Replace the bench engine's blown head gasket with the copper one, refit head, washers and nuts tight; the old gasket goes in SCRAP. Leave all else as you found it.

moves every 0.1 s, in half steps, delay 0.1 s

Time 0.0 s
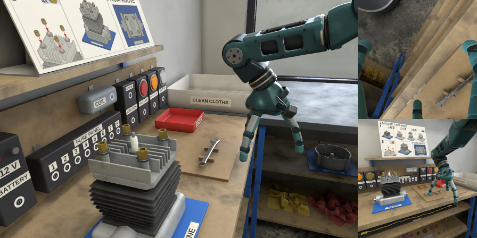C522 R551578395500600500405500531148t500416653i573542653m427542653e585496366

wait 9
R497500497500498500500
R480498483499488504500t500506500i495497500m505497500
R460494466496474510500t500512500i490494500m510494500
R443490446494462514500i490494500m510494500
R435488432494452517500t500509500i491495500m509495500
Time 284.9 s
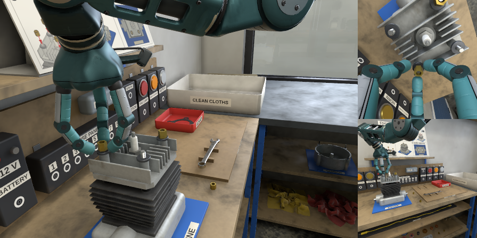C522 R468545340500600500514500401024t500480652i517510653m482510652e531495347

R499500501
hold
R511498497
R530500490
R530502499
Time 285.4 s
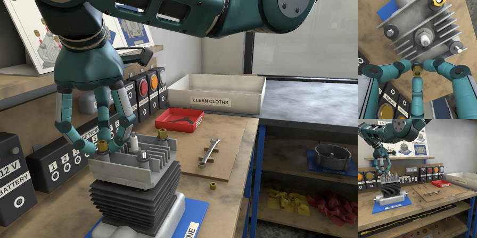C522 R470545339500600500514500401024t500480652i517510653m482510652e533497346

R511500523
R487500535
R468502535
R459502521m506496498
R458500494m505497498
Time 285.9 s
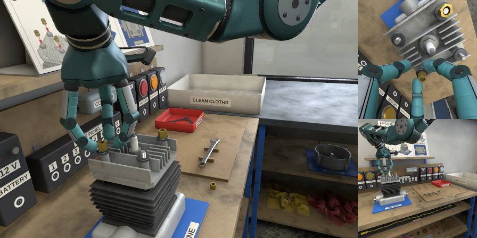C522 R466546344501600500514500401025t500480652i518510653m482511652e531496349

R473498470m502499500
R490498451
R504498439m499500500
R520500449i493496497
R532504482
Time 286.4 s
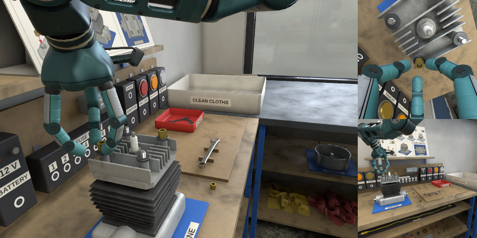C522 R466545335500600500515500401026t500478653i519511653m482510652e529491344

R541504515i499499499
R545504537
R527500544t500506498
R494498537i501500501
R468502530t500501500m505497499
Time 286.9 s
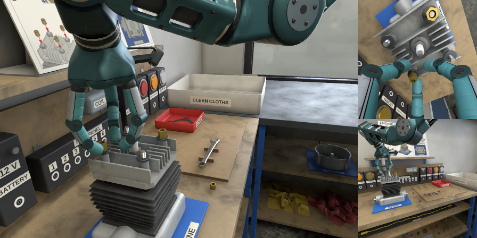C522 R472545342500600499515500401030t500480652i517510652m474515654e534500348

R453504519t500499500m509495497
R453502499m508495498
R473498476m502499499
R491498452
R507500445i492496497
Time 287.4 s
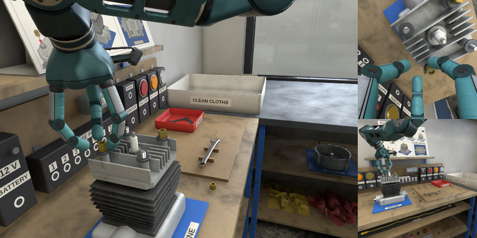C522 R465545341501600500514500401029t500479652i524514655m483510652e527489346

R520502458i491495496
R532504487i496498498
R541500515i499500500m499500501
R543502534t500505499i501501501
R524498541t500506499
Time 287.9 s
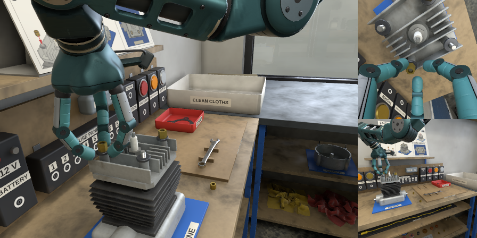C522 R471546339500600500515500401025t500478652i517510652m482510653e534499346

R494498537t500502500
R466504531m505497498
R453504519t500499500m509495496
R456502499m507496497
R474498475m502499499
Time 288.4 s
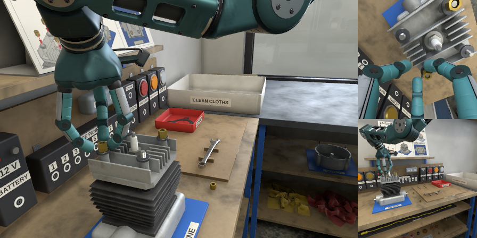C522 R465546344502600500514500401027t500480652i521512653m482510652e529493348

R491496452
R504498442i494497498m499501501
R518502453500500503500i492495497
R534504483i496498498
R544502515i499500500
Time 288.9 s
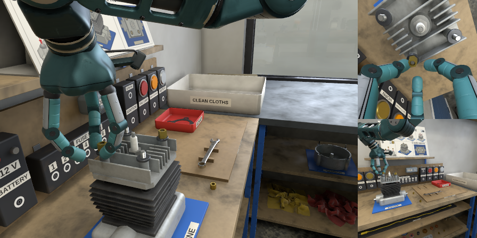C522 R467545335498600500515501401027t500475654i517510652m482510653e531493344

R545502537t500505499
R528498542t500506498i501501501
R494496537
R468502530t500500499
R462504516t500499501m509495497
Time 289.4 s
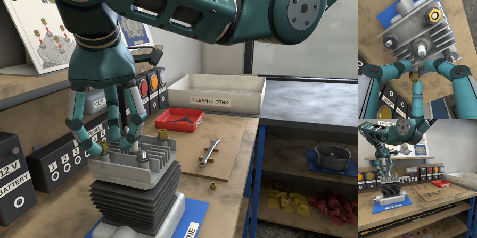C522 R469546343500600500515500401027t500480652i518510653m479512654e533498349

R483504489t500499501m508495497
R501498476500480500500m503499499
R508496480499442501500m500500499
R506496489499414501500m498501501
R501500499501406501500
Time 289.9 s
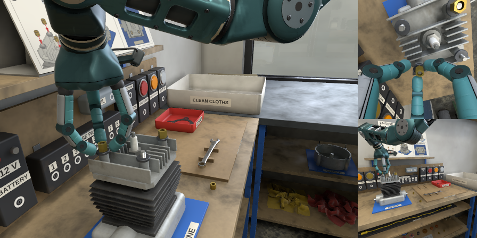C522 R468545340501600499550499413024t500479653i518510653m483510652e536502349

R497502503501406501500
R497502506500406500500
R499500504499426501500
R501498501499464501500
hold
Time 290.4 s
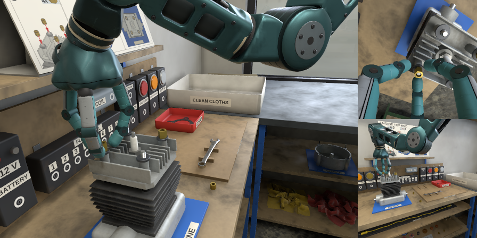C522 R468545340500600500594500465025t500479653i518510653m482511653e543510354

hold
hold
hold
hold
R503500500
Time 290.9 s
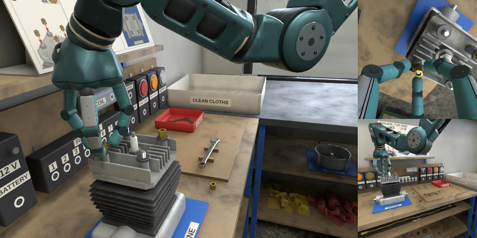C522 R467546340500600500594500465025t500479653i518510653m482511653e543510354

R503500497
hold
hold
hold
R501500501500526500500t500504500i497498500m503498500
